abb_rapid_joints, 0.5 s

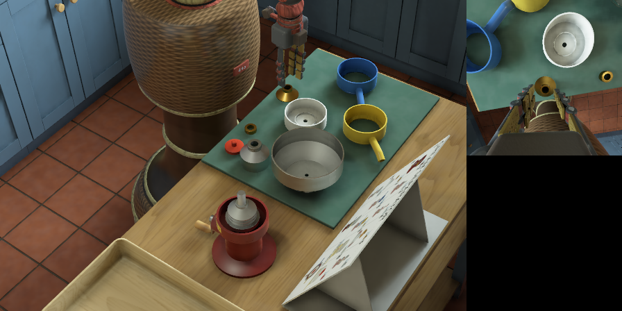R joints -7 4 46 121 0 9 8, 345 40 81, 0 0 -100, 0 -100 0, 44. Torso joints 245. Camera 1427 -1200 1444, -51 48 -71, 71 70 -4
MoveAbsJ [-7.1,3.6,46.4,121.3,-0.2,8.8,7.6], vmax, fine, tool0;
g_MoveTo 44.0;
Set_torso [245.4];

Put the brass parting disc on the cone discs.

MoveAbsJ [-6.7,6.3,48.5,119.5,-0.4,5.9,7.4], vmax, fine, tool0;
